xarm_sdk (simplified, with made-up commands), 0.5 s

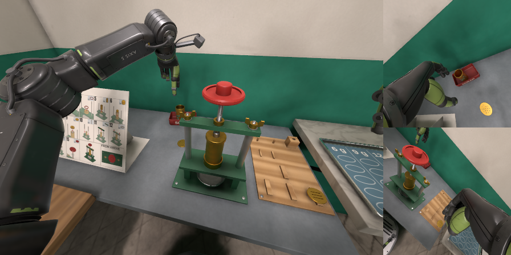R 285 -212 1101, 0 1 -100, 98 20 0, 0, tips 21 44 80, 18 48 125, 6 44 75, -10 40 66, -22 38 60. L 615 172 999, -1 0 -100, -98 -20 1, 67, tips 15 -6 125, 24 -87 126, 6 -88 126, -10 -40 66, -21 -40 59. Base. Head 10 38. Camera 106 14 1207, 78 14 -62, 17 -98 0
right.set_servo_cartesian([285.1, -212.0, 1101.4, 179.9, -0.4, 101.7])
right.set_gripper_position(0)
right.move_thumb(20.7, 43.8, 80.3)
right.move_index(17.6, 47.7, 124.5)
right.move_middle(6.3, 43.7, 74.7)
right.move_ring(-10.1, 40.2, 66.3)
right.move_little(-22.3, 38.4, 60.1)
left.set_servo_cartesian([615.1, 172.2, 999.2, 179.5, 0.2, -78.3])
left.set_gripper_position(592)
left.move_thumb(15.0, -5.6, 124.7)
left.move_index(23.8, -87.2, 125.5)
left.move_middle(6.4, -87.8, 125.6)
left.move_ring(-10.1, -40.2, 65.8)
left.move_little(-21.2, -39.6, 59.1)
base.move(0.0, 0.0, 0.0)
head.move(10.0, 38.0)

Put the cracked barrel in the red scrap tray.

finish()
